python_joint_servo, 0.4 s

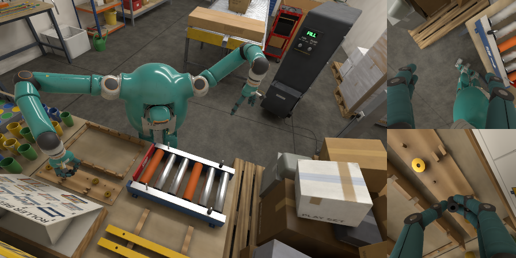R joints 70 105 -70 116 -81 72 -88, 364 -436 79, 0 0 -100, 45 -89 0, 9, tips 0 -14 145, 12 12 146, -12 12 146. L joints 63 133 -28 117 -47 99 -43, 253 418 337, 0 0 -100, 45 -89 0, 126, tips 0 75 145, 12 -74 147, -12 -74 147. Torso joints 467. Base. Camera 891 -52 930, -64 23 -73, 20 97 12
right.servo_j([1.227, 1.831, -1.220, 2.027, -1.417, 1.251, -1.541])
right.gripper.move(0.009)
right.move_thumb(0.000, -0.014, 0.145)
right.move_index(0.012, 0.012, 0.146)
right.move_middle(-0.012, 0.012, 0.146)
left.servo_j([1.097, 2.329, -0.493, 2.039, -0.816, 1.730, -0.757])
left.gripper.move(0.126)
left.move_thumb(0.000, 0.075, 0.145)
left.move_index(0.012, -0.074, 0.147)
left.move_middle(-0.012, -0.074, 0.147)
torso.move(0.467)
base.move(0.000, 0.000, 0.000)

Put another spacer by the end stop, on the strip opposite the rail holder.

right.servo_j([1.375, 1.824, -1.060, 2.064, -1.285, 1.506, -1.508])
right.gripper.move(0.000)
right.move_thumb(0.000, -0.007, 0.142)
right.move_index(0.012, 0.007, 0.144)
right.move_middle(-0.012, 0.007, 0.144)
left.servo_j([1.097, 2.328, -0.493, 2.038, -0.817, 1.730, -0.757])
